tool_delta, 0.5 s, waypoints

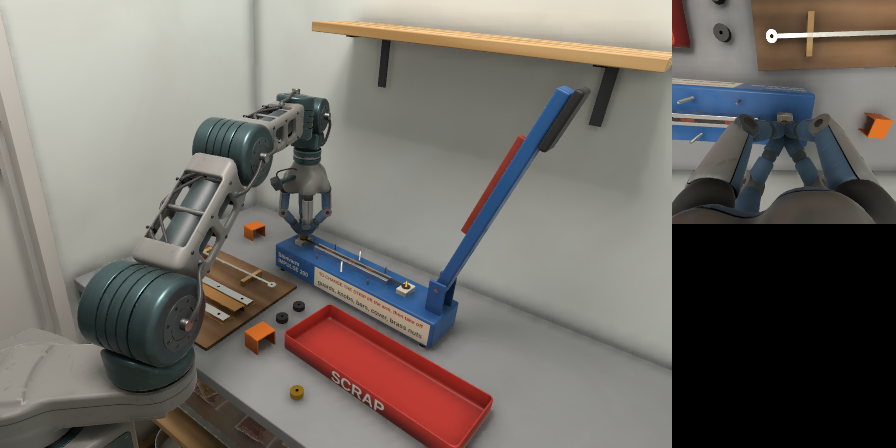R -43 479 951, 0 100 0, -16 0 99, 4, tips 0 -11 155, 12 0 156, 0 12 155, -11 0 155. Base. Camera 587, 3 44 90, 100 -6 0

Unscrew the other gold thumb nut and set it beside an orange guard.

R501501503500500377496t500515491i475500484m500476484r525500483 B500500500
